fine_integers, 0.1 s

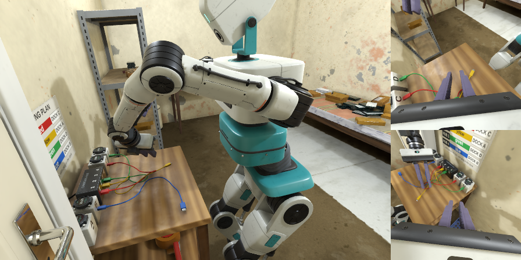R 461 -300 181, 48 52 -71, 74 -68 0, 19. L 434 -89 73, -23 -62 -75, -94 35 0, 25. Base. Camera 347 692 511, -13 -90 -41, -98 17 -7
46084,-30049,18138,-24262,-10656,-10099,1925,43402,-8868,7344,14176,-20540,5409,2525,0,0,0

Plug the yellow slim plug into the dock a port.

46084,-30036,18152,-24258,-10653,-10102,1925,42155,-8728,7268,12473,-21520,4690,2525,-6,3,1
